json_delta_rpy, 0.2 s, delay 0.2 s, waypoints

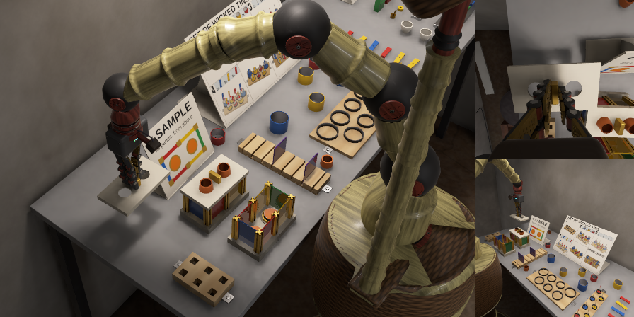R 563 351 184, 1 0 -100, 13 -99 0, 11. Base. Camera -300 985 1398, 44 -52 -74, -75 -66 2

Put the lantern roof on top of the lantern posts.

{"arm": {"position": {"x": -93.0, "y": -46.7, "z": 23.3}, "rotation": {"roll": -0.2, "pitch": 0.7, "yaw": 0.0}, "grip": 0.00}, "base": {"forward": -0.1, "left": 0.5, "turn_left": 0.0}}
